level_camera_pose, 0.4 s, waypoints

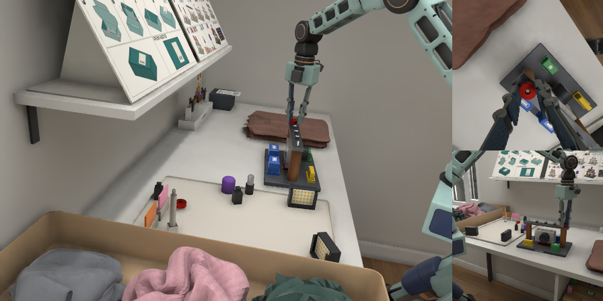R 269 374 1245, 0 100 0, 82 0 -58, 27. Base. Camera 530, 3 38 92, 100 -9 0
R567594561500600500582500442027 B500500500

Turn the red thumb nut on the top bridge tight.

R567593561500600500506500400018
